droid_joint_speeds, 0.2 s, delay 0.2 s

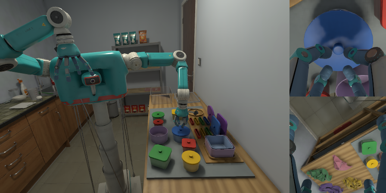R joints 102 24 -51 91 105 -112 3, 355 -1 1386, 0 0 -100, 0 100 0, 126, tips 0 -73 123, 72 0 123, 0 72 123, -72 0 123. L joints -23 88 -20 112 76 -54 -154, 203 531 964, -5 -5 -100, 99 14 -5, 27, tips 0 20 123, 20 0 123, 0 -20 123, -20 0 123. Torso joints 663. Base. Camera 1001 215 1485, -93 11 -34, 15 99 -9

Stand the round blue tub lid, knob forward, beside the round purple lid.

[0.00, 0.00, 0.00, 0.01, 0.00, 0.00, 0.00, 0.00, 0.000, 0.000, 0.000, 0.000, 0.000, 0.000, 0.000, 0.000, 0.000, 0.000, 0.000, 0.000, 0.16, -0.30, -0.19, -0.20, -0.25, 0.00, -0.04, 0.85, 0.000, -0.023, 0.000, -0.033, 0.000, -0.001, 0.000, 0.020, 0.000, 0.017, 0.000, 0.000, 0.000, 0.000, 0.000, 0.00]
